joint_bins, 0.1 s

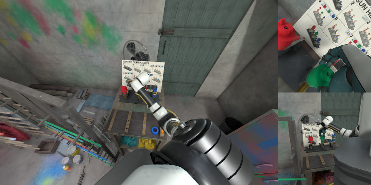R joints 19 27 94 8 -81 31, 516 -435 967, 0 0 -100, 86 -51 0, 42, tips 8 17 124, 26 73 125, 7 76 125, -10 42 56, -22 42 51. Torso joints 433. Base. Head -40 45. Camera 56 -55 1538, 54 -45 -71, -64 -77 0

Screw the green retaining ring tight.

128 128 128 128 128 128 73 129 128 128 128 128 128 128 128 128 128 128 128 128 128 128 128 128 128 128 128 128
